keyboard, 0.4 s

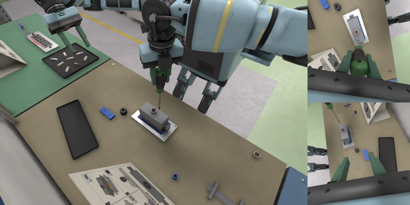R -271 338 529, 46 75 -47, -71 -1 -70, 49. L 18 365 384, 0 100 0, 96 0 27, 33. Base. Camera 1504, -1 78 62, 100 1 0

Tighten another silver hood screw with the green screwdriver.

L> a20 f2 w16 q47 x32
